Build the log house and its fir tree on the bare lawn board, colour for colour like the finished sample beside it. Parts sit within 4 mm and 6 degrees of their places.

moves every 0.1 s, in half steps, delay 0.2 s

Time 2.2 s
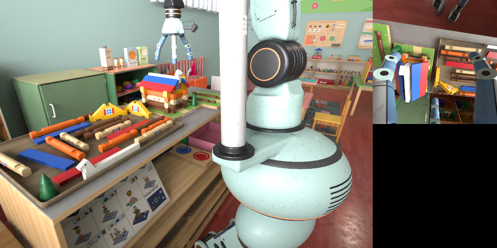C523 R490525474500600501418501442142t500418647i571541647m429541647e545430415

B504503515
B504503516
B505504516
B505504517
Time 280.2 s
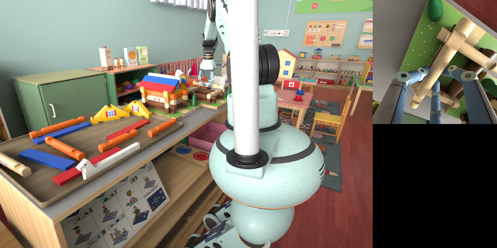C523 R537572566504600504445506417025t500480649i518511646m483512645e538477482

hold
R500504500502502501500
R500508500
R501510498
R500510500
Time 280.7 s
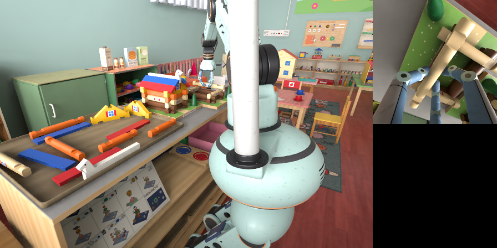C523 R537573566504600505444506417025t500480649i518511646m483512645e538477482

R500510500
R500508500
R500508500
R500508500
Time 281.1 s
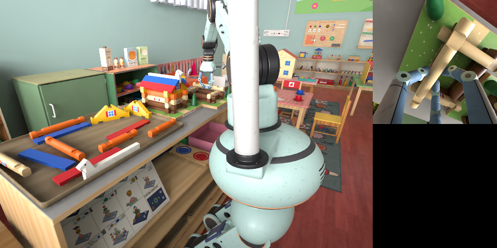C523 R537575566504600505444506417025t500480649i518511646m483512645e538478483

R500508500
R498506499
hold
hold
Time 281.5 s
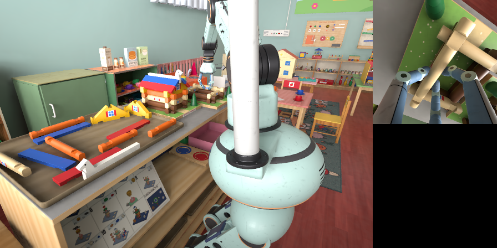C523 R537576566504600505444507417025t500480649i518511646m483512645e538479483

Rt500505498i502500501m497500501
Rt500502499i501500500m499500500
Rt500499500i501500500m499500500
Rt500497500i502500500m498500500
Rt500496500i504501500m496501500
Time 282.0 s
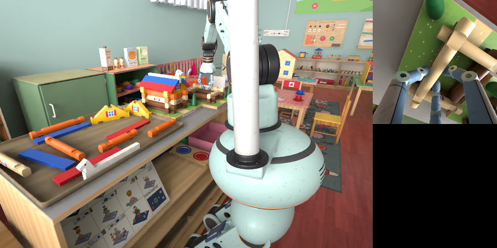C523 R537577566504600505444507417028t500478649i518513646m483513645e538479483

Rt500487498i512505500m487505501
Rm487505501
Rt500494498i507503501m492503501
Rt500500499i500500501m500499500
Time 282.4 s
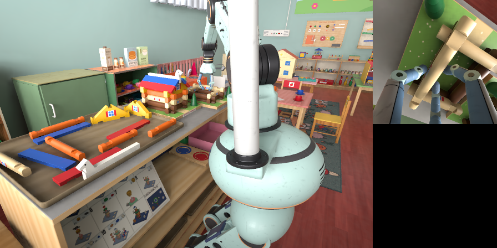C523 R537577566504600505444506417047t500468648i527516646m473517646e538479483

Rt500503499
Rt500502500m502498500
Ri499499500
hold
R498500499
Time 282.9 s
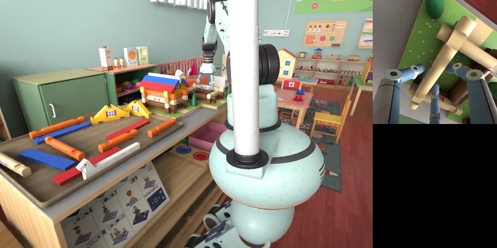C523 R537577566504600505444506417047t500469647i527516647m473516646e538479483

R499496497
R499484497
R499468497
R497446496
R494424494
